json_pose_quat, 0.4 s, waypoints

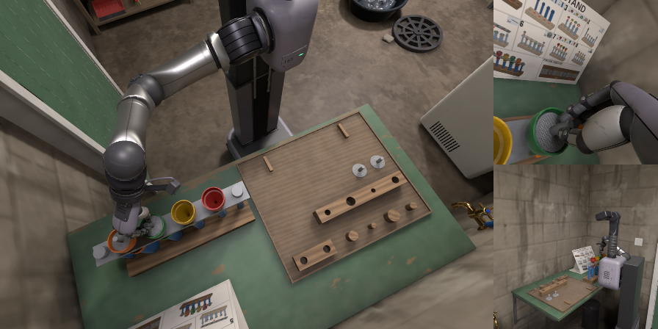R 378 -581 275, 0 5 -100, 58 -82 -4, 4, tips 12 29 104, 20 46 106, 5 46 105, -8 36 47. Base. Camera 574 -400 869, -33 15 -93, 49 87 -3
{"arm": {"position": [0.378, -0.581, 0.275], "rotation": [0.023, -0.953, -0.303, -0.009], "gripper": 0.004, "thumb": [0.012, 0.029, 0.104], "index": [0.020, 0.046, 0.106], "middle": [0.005, 0.046, 0.105], "ring": [-0.008, 0.036, 0.047]}, "base": [0.000, 0.000, 0.000]}

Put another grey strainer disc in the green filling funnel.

{"arm": {"position": [0.379, -0.581, 0.264], "gripper": 0.000, "thumb": [0.014, 0.040, 0.100], "index": [0.018, 0.037, 0.103], "middle": [0.005, 0.042, 0.103]}}
